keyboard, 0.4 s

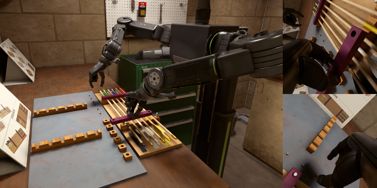R -221 333 972, 0 100 0, -90 0 -44, 20, tips 12 16 105, 12 63 106, 5 36 62, -8 33 55, -18 33 50. L -29 350 679, -36 91 -18, 43 -1 -90, 17, tips 13 -26 104, 19 -57 104, 6 -55 105, -9 -35 47, -18 -35 43. Base. Camera 445, 0 36 93, 100 -1 0

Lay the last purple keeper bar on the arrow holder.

L> d21 f14 w43 x15 thumb -1 1 1 index 1 -1 0
